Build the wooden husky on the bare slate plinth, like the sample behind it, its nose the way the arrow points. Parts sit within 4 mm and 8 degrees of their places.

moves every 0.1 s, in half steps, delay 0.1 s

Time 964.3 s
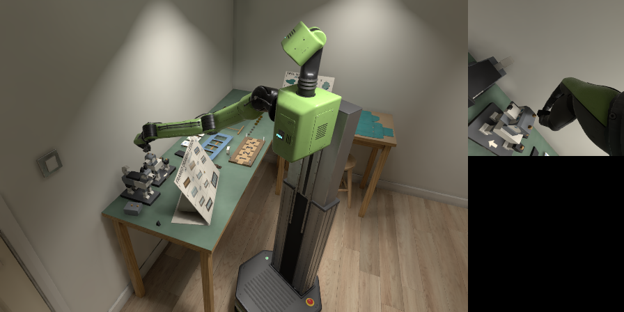C535 R384710567515586548406497535001t516537624i516560625m506545562r490543556e472663552

hold
R500504502
R500510504
R502512504t503510497
R502510502498500500500
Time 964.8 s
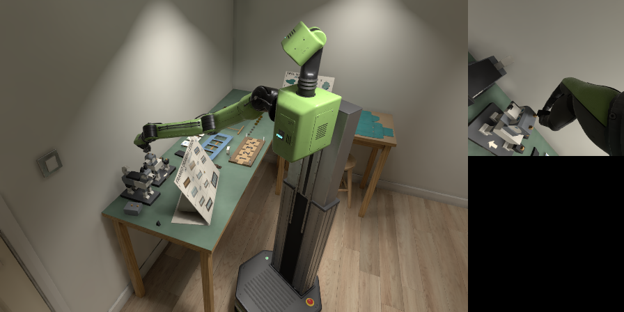C535 R384711567515586548406497535001t516537624i516560625m506545562r490543556e472663552

R500506500
R500504498
R500502498
R500504500t500510497
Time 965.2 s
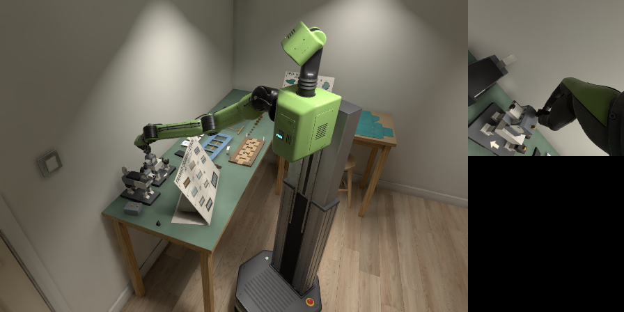C535 R384713567515587548406497535001t517537624i516560625m506545562r490543556e472663552

R500504500
R502506500
hold
hold
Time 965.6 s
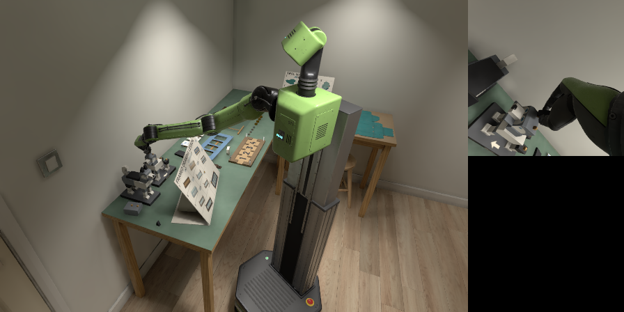C535 R384713567515587547406497534001t516537624i516560625m506545562r490543556e472663552

hold
R500500500
hold
hold
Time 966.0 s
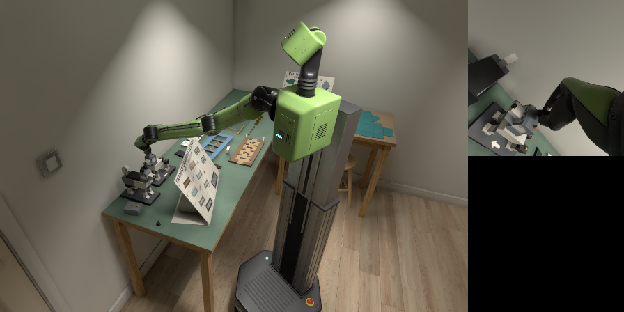C535 R384714568515587547406497534001t516537624i516560625m506545562r490543556e472664552

R500502498500498500500
R500506500
R500506500
R500504500
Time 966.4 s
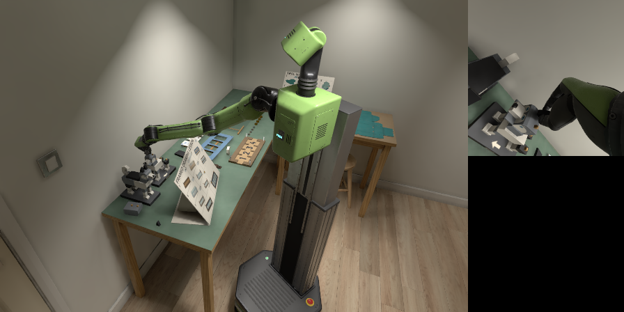C535 R384715568514587547406497534001t516537624i516560625m506545562r490543556e472664552

R500502498
hold
hold
R500500500
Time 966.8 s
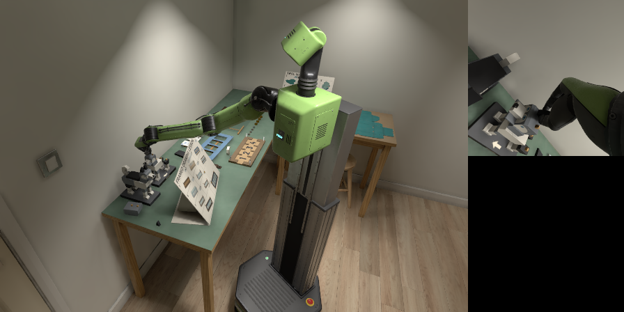C535 R384715567514587547406497534001t516537624i516560625m506545562r490543556e472664552

Rt501507498i501492498
Rt500502499i500497499
Rt500499500i500501500
Rt500498500i500502500
Rt500498500i500503500
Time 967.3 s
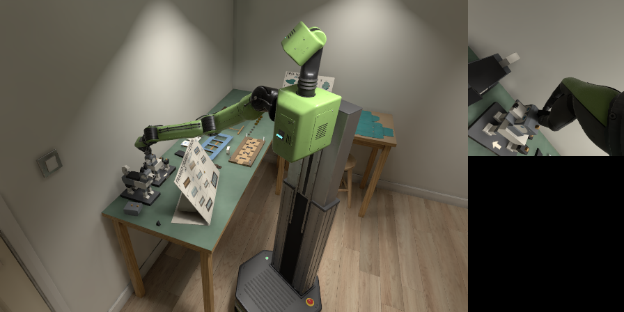C535 R384715567514587547406497534002t516535624i516561625m506545562r490543556e472664552

Rt500498500
Rt500498500i500501500m500500501
Rt500497500m500499505r500498505
Rt499497500i499500500m500499508r500499505
R500492500m500499507r500500506
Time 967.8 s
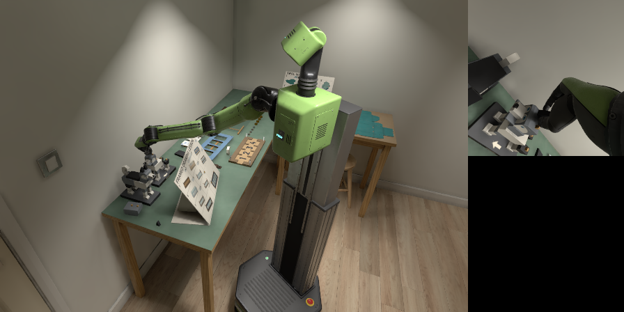C535 R384715567514587547406497534006t516532624i516563625m506544564r490542557e472664552

R500484500502502500500m500500505r500499505
R500474500r500499504
R500468498502504500500m500500502r500499503
R500466498502504500500m500500502
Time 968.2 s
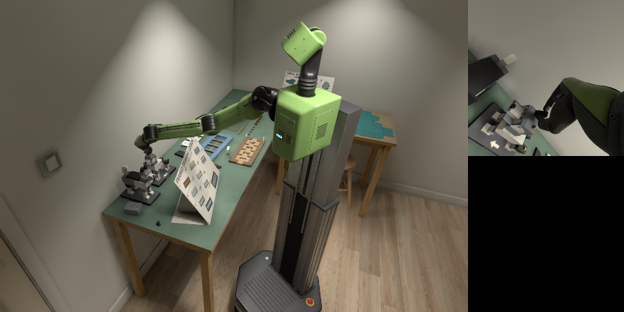C535 R384711568515586548406497535008t515530624i515563625m507543571r490541564e472663552

R500470500502504500500m500500502r500500501
R500480500m500500502
hold
hold
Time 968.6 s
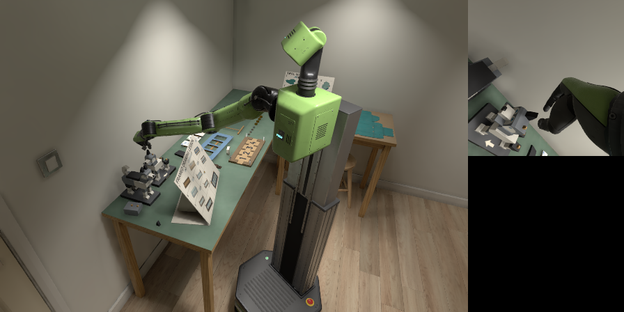C535 R384706567516586549407496537008t515530624i515563625m507543573r490540565e471662553

hold
R503482480502496500500t500493500i500507500
R506464456502492502500
R513462427500486504500t500494500
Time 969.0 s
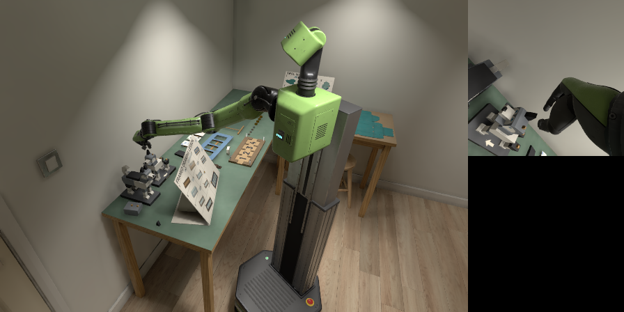C535 R384704565515586550406496535012t515527624i515566625m507543574r490541566e471662553

R520472407496482504500
R527486397494480504500
R535496396492478504500
R541500398490478504500
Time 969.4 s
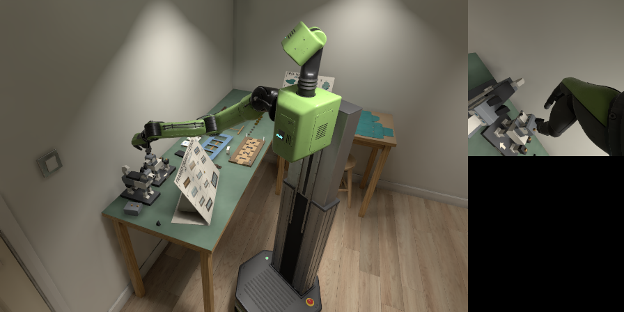C535 R388699546505587549403493522018t515523624i515570625m507543574r490541566e474665553

R547498400490478504500
R556496403488478505500
R562496407488480503500
R568494413486480503500
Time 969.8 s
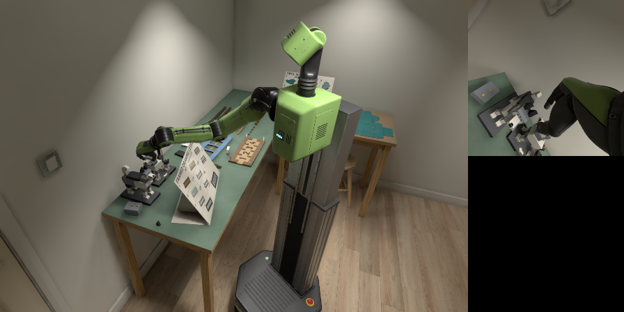C535 R399698525494591542401491506018t515523624i515570625m507543574r490541566e480671552

R566490419486480503500
R555490439488486503500
R538492460492490500500
R519498479
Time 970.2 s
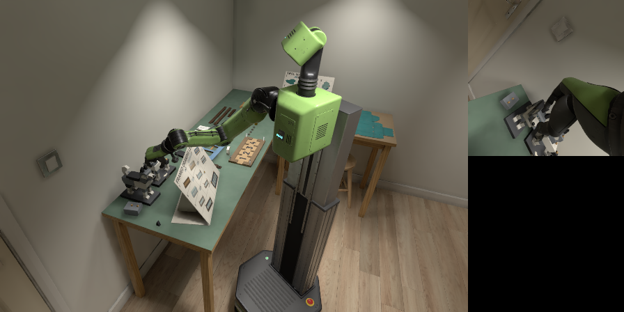C535 R412696510487594532401488494018t515523624i515570625m507543574r490541566e486678550

hold
hold
hold
hold
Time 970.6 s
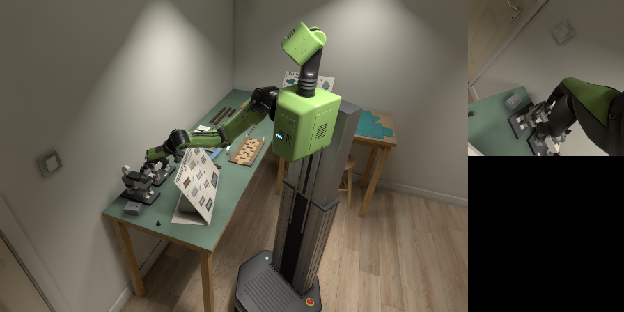C535 R413696509488594532401489494018t515523624i515570625m507543574r490541566e487678550

B498500507
B496500518
B493500532
R502498498 B490500544
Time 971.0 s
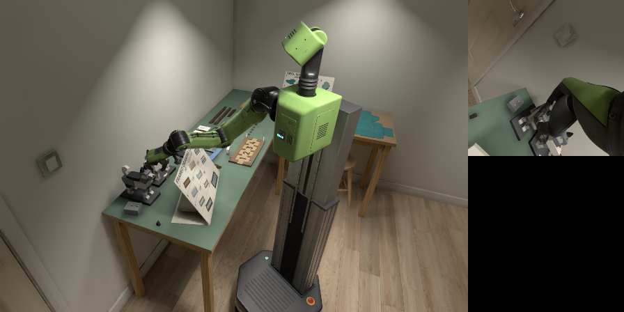C535 R413696504487594531401489491018t515523624i515570625m507543574r490541566e486678548

B486499556
R502498498 B484499565
B483499570
B483499574
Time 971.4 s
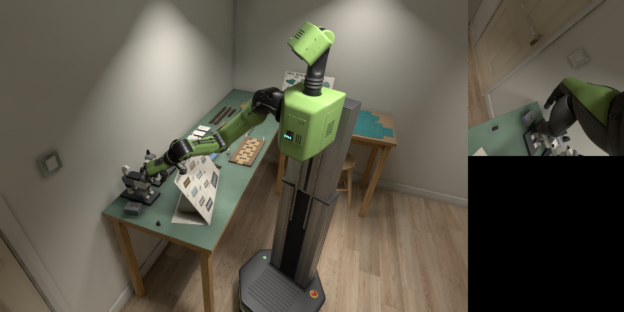C535 R420696477481594528405489471018t515523624i515570625m507543574r490541566e482678534

R500500498 B482499577
B482499578
B482499575
R500500500499500502500 B483499571
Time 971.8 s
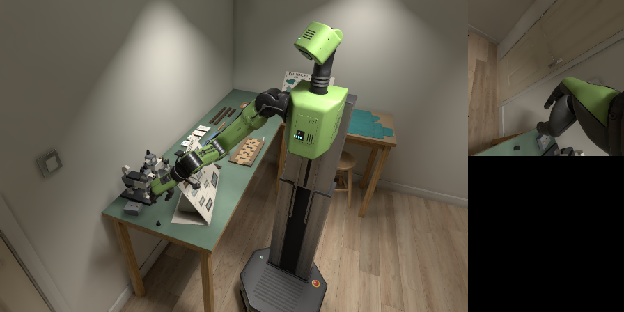C535 R431696452476594524412489453018t515523624i515570625m507543574r490541566e481678522

B485499563
B487499554
R500502500500500500500 B490499543
B493499531
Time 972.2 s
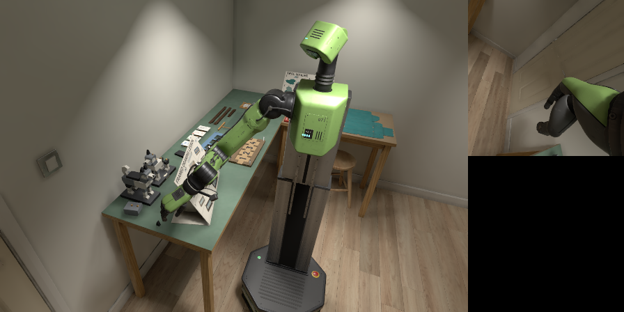C535 R445696432472594518422489438018t515523624i515570625m507543574r490541566e482678509

R500500500 B496500518
B500500506
R499500502 B506500500
B516500500
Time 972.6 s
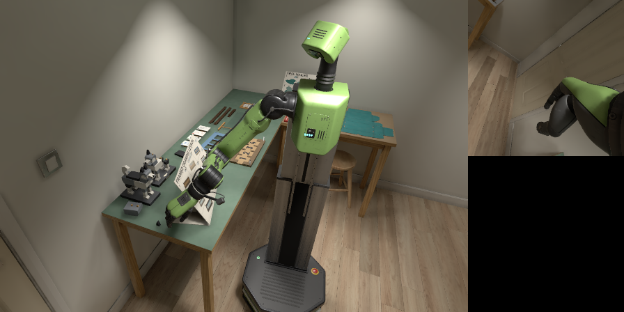C535 R449696427471594517425488435018t515523624i515570625m507543574r490541566e482678504

B525500502
B535500503
B542500504
B550500504
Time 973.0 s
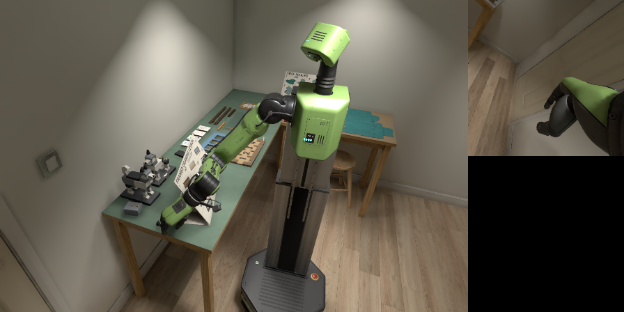C535 R447696416470594517425488434018t515523624i515570625m507543574r490541566e480678495

B556500505
B562500505
B566500505
B569500504
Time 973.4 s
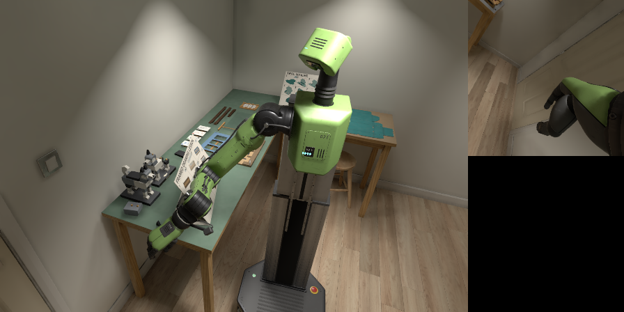C535 R441696386470594517426488433018t515523624i515570625m507543574r490541566e473678464

B570500505
B571500505
B571500505
B569500504
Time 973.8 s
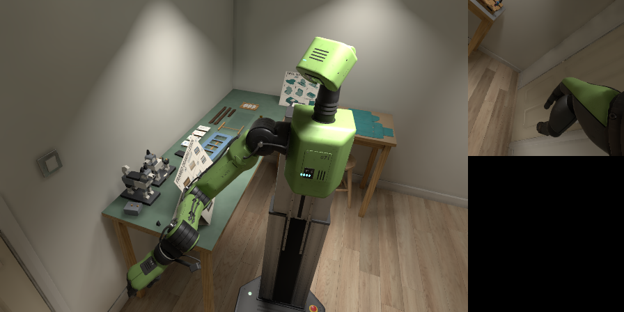C535 R435696355470594516427489433018t515523624i515570625m507543574r490541566e466678434

B565500504
B560500504
B554500504
B548500503
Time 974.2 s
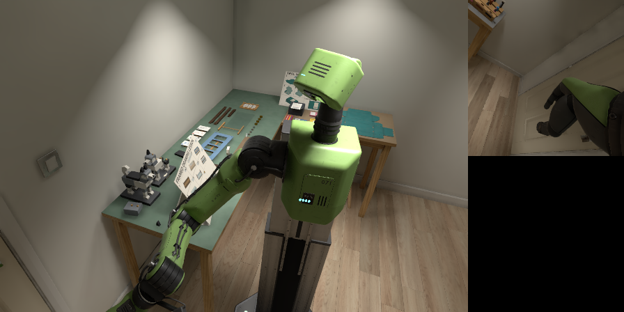C535 R431696331470594516428489432018t515523624i515570625m507543574r490541566e462678413

B541500503
B532500502
B523500502
B514500501
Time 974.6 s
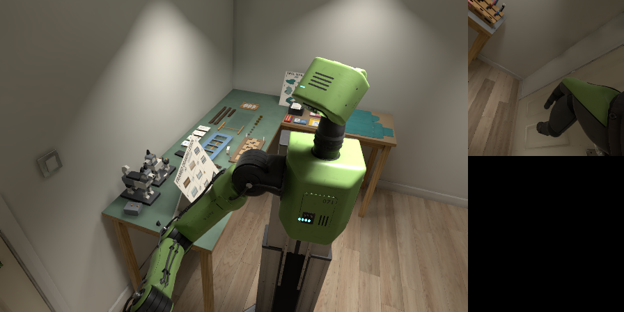C535 R428696314470594516428489431018t515523624i515570625m507543574r490541566e458678395

hold
hold
hold
hold
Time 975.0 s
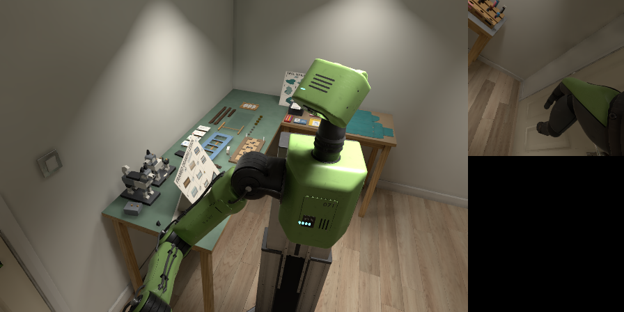C535 R428696312470594516429489431018t515523624i515570625m507543574r490541566e457678391

hold
hold
hold
hold
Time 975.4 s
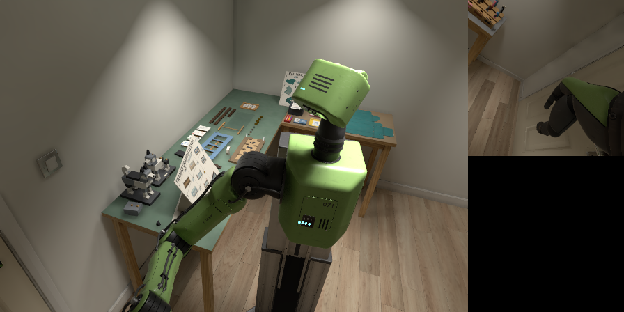C535 R428696312470594516428489431018t515523624i515570625m507543574r490541566e457678391

hold
B501500495
B503500487
B505500478
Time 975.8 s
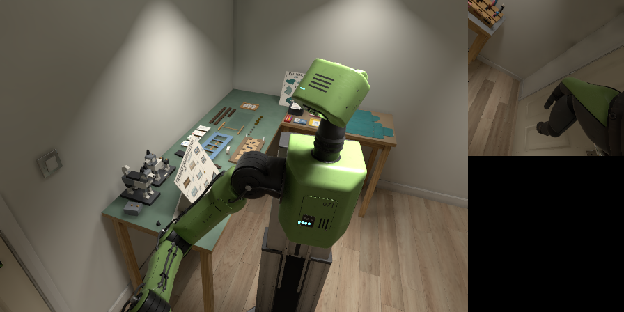C535 R427696313470594516428489432018t515523624i515570625m507543574r490541566e457678391

B506500471
R499500502 B507500463
B509500455
R499500502500500500500 B511499448
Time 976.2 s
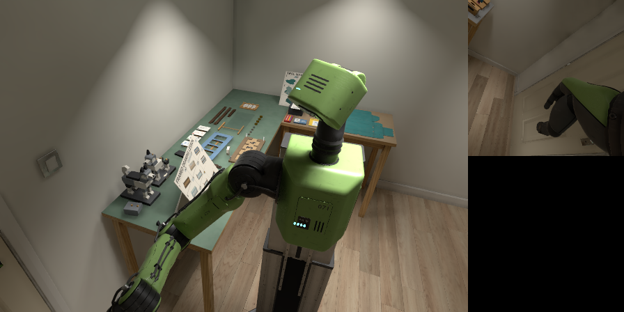C535 R418696323471594519422488439018t515523624i515570625m507543574r490541566e456678397

B512499442
B513499437
B514499432
B516499427
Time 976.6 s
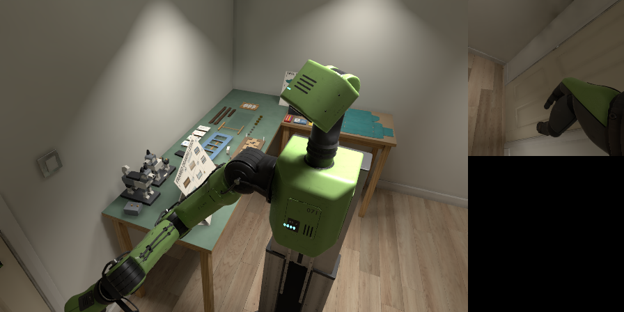C535 R405696344475594524412488454018t515523624i515570625m507543574r490541566e455678410

R501500503 B516499423
B517499420
B517499417
B518499415
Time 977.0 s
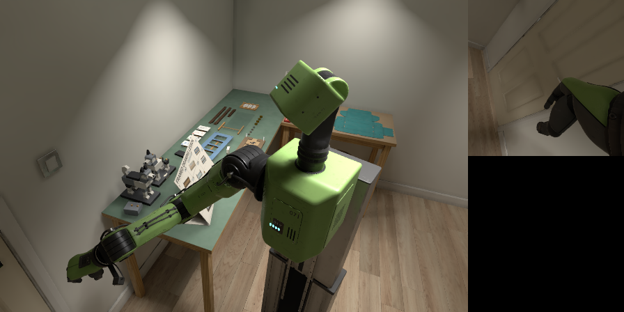C535 R393696374481594529404488475018t515523624i515570625m507543574r490541566e457678427

B517498415
B518498414
B517498417
B517498419
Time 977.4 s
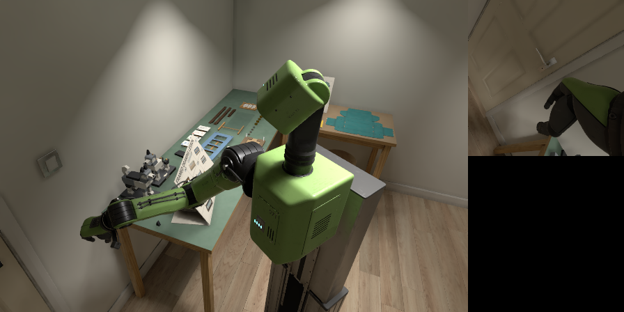C535 R389696410489594533401488500018t515523624i515570625m507543574r490541566e464678444

B516498421
B516499424
B515499429
R500498500 B514499433
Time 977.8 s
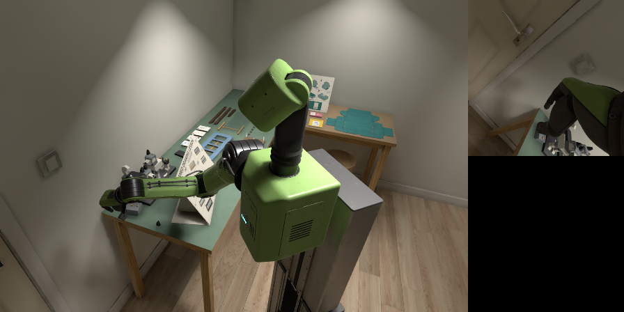C535 R393696446498594534404488526018t515523624i515570625m507543574r490541566e476678462

B513499437
B512499443
B510499450
B508499458
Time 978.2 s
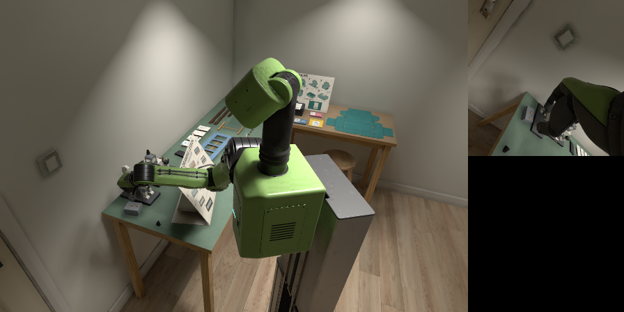C535 R400696466503594534409488540018t515523624i515570625m507543574r490541566e484678468

B507499465
R501498497 B506499473
R499500498 B504499481
B502499489
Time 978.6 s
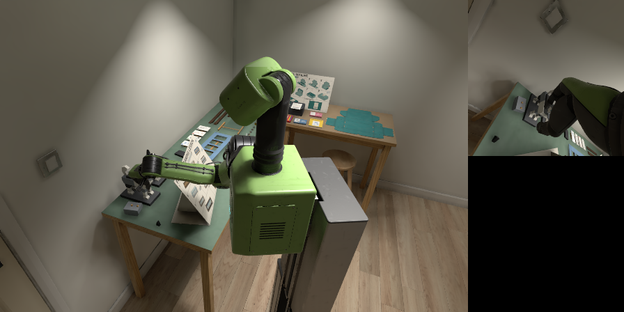C535 R406696478506594533413488549018t515523624i515570625m507543574r490541566e490678473

R499500498
hold
hold
hold
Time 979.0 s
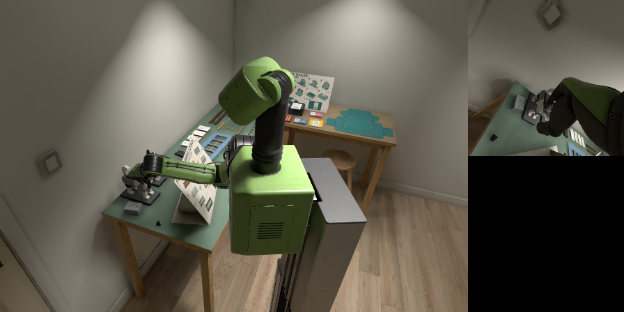C535 R407696479507594533414489550018t515523624i515570625m507543574r490541566e491678473

R494526505497498500500 B500500500
R490554510
R489582515494498499500
R491598519493496500500
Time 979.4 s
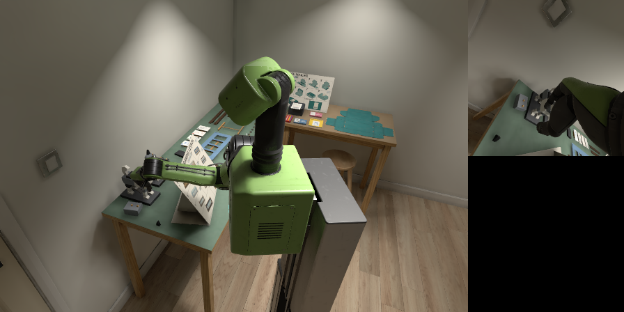C535 R405703481507595532413490549018t515523624i515570625m507543574r490541566e492679472

R497608517493496500500
R505608516493496500500
R511608515493496500500
R515608514492496499500
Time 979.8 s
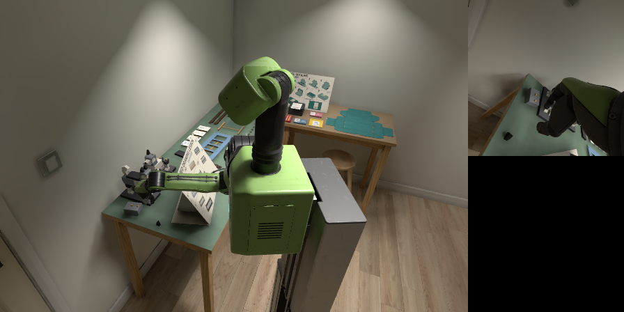C535 R405729485507597525412494546018t515523624i515570625m507543574r490541566e498684468

R518606511490498500500
R520602507490498500500
R518580504
R513552501496498501500
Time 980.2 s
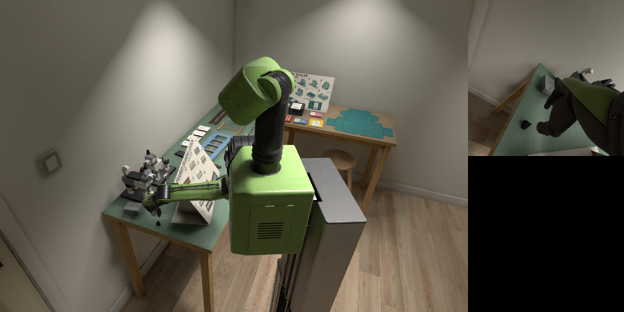C535 R409749486507598520411497546018t515523624i515570625m507543574r490541566e500686465

R506524501
hold
R500498500
hold
hold
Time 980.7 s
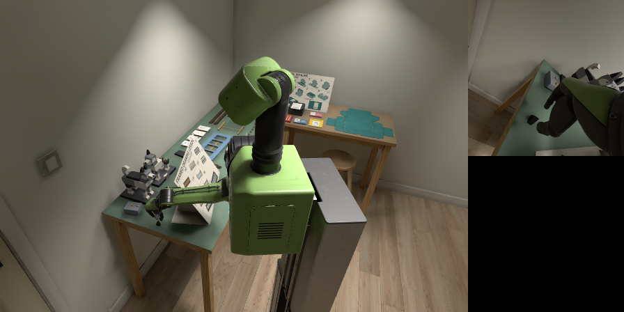C535 R410753486507598519411497545018t515523624i515570625m507543574r490541566e501687463

hold
R498516497500498497500
R498534497499498496500
R499546496496498498500
R500546500
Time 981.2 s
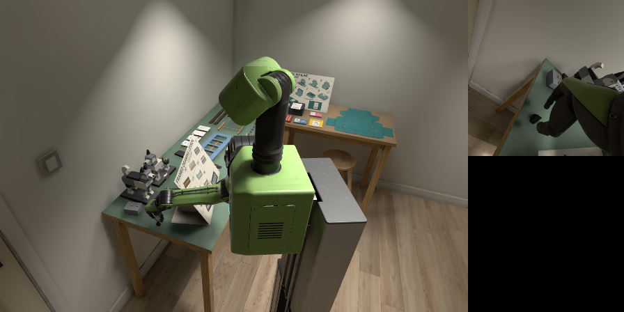C535 R410757486508598518410499544018t515523624i515570625m507543574r490541566e499688462

R500532500
R500516500498500501500
R500506500
hold
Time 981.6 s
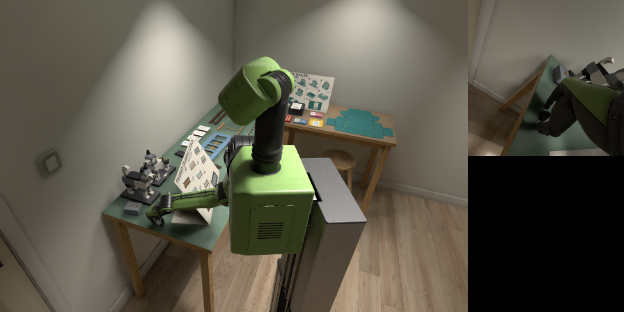C535 R410764486508598516410500543018t515523624i515570625m507543574r490541566e497689459

Ri500501500
hold
Rt501504500i500497500
Rt501505500
Ri500496500
Rt501505500i500495500
